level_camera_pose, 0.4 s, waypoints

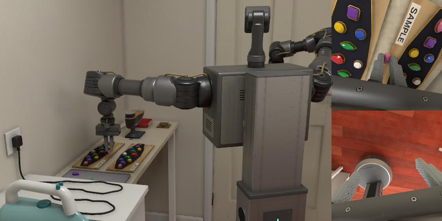R 551 455 1874, 0 100 0, 98 0 19, 110. L -283 617 1705, 0 100 0, -99 0 12, 13. Base. Camera 679, 0 24 97, 100 2 0
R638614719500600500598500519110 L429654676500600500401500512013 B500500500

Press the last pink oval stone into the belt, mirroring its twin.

L445654697500600500401500517000
